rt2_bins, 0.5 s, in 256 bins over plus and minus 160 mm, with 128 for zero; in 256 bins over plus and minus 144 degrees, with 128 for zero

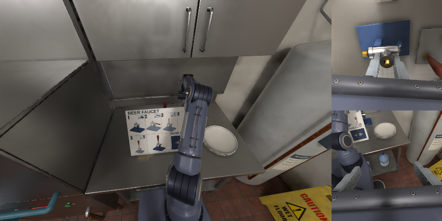R 280 -170 425, 17 81 -56, 98 -20 0, 110. L 196 753 142, 0 0 -100, -98 19 0, 26. Base. Head 84 42. Camera -21 85 706, 8 74 -67, 99 -10 0

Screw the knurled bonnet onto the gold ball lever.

0 128 128 128 128 128 128 0 127 129 128 128 128 109 254 128 128 128 128 128
